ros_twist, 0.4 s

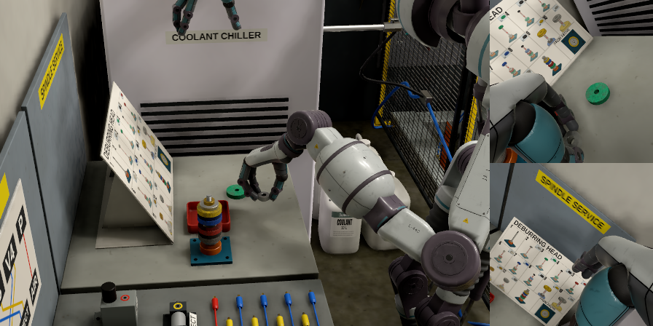R 651 -240 455, 0 0 -100, 100 0 0, 119, tips 21 -14 152, 30 130 154, 6 130 155. L 558 -21 73, 1 0 -100, -82 57 0, 24, tips 22 -35 153, 30 -80 154, 5 -78 154. Camera 960 1407 1033, -21 -84 -51, -97 24 0

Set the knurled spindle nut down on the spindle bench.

right_twist: {linear: {x: 0.000, y: 0.000, z: 0.000}, angular: {x: 0.00, y: 0.00, z: 0.00}}
right_gripper: {position: 0.119}
right_thumb: {thumb_x: 0.000, thumb_y: 0.000, thumb_z: 0.000}
right_index: {index_x: 0.000, index_y: 0.000, index_z: 0.000}
right_middle: {middle_x: 0.000, middle_y: 0.000, middle_z: 0.000}
left_twist: {linear: {x: -0.030, y: -0.022, z: -0.098}, angular: {x: -0.01, y: 0.00, z: -0.08}}
left_gripper: {position: 0.009}
left_thumb: {thumb_x: -0.002, thumb_y: 0.000, thumb_z: 0.001}
left_index: {index_x: 0.000, index_y: 0.000, index_z: 0.000}
left_middle: {middle_x: 0.000, middle_y: 0.000, middle_z: 0.000}
